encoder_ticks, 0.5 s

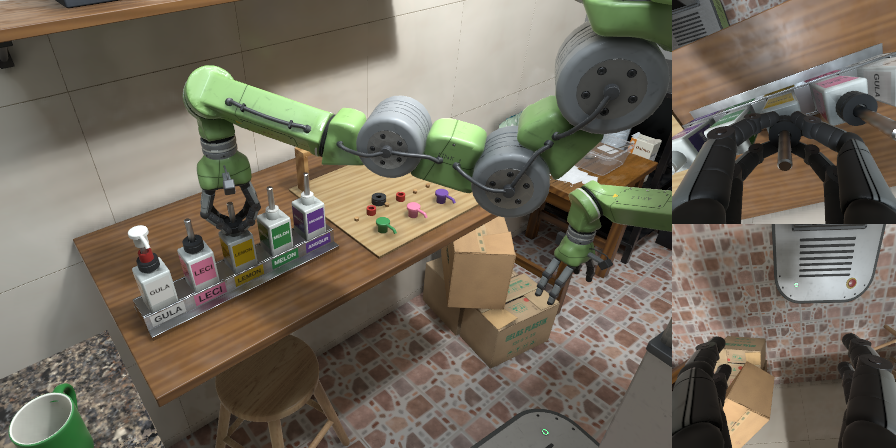R joints -3 -50 47 74 156 83 69, 251 -187 713, 0 0 -100, 0 100 0, 126, tips 18 -74 147, 18 74 147, -18 74 147, -18 -74 147. L joints 39 30 59 14 133 130 -11, 516 550 1051, 0 0 -100, 27 96 0, 11, tips 19 14 145, 18 -13 144, -18 -12 144, -18 13 144. Torso joints 794. Base. Camera -244 773 1584, 70 -41 -58, -53 -85 -3
2011,1475,2582,2884,3824,2993,2838,126,18,-74,147,18,74,147,-18,74,147,-18,-74,147,2491,2393,2715,2213,3562,3524,1919,11,19,14,145,18,-13,144,-18,-12,144,-18,13,144,794,0,0,2048

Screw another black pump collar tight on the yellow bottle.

2010,1461,2610,2866,3826,2988,2841,126,18,-74,147,18,74,147,-18,74,147,-18,-74,147,2490,2397,2710,2213,3557,3526,1203,0,18,0,138,20,12,131,-16,11,132,-16,-13,130,792,0,0,2048
